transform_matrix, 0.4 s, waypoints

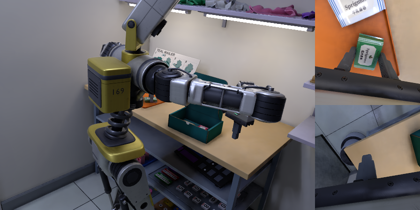R 390 -261 132, 0 0 -100, 0 100 0, 0. L 411 447 27, 0 0 -100, -39 -92 0, 52. Base. Camera -428 -861 660, 52 76 -40, 84 -54 8
right matrix: -1.000 -0.003 0.003 0.390 -0.003 1.000 -0.002 -0.261 -0.003 -0.002 -1.000 0.132; gripper: 0.000
left matrix: 0.922 -0.387 0.001 0.411 -0.387 -0.922 -0.001 0.447 0.001 0.001 -1.000 0.027; gripper: 0.052
base: 0.000 0.000 0.000

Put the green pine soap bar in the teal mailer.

left matrix: 0.922 -0.387 0.001 0.411 -0.387 -0.922 -0.001 0.447 0.002 0.001 -1.000 0.039; gripper: 0.046
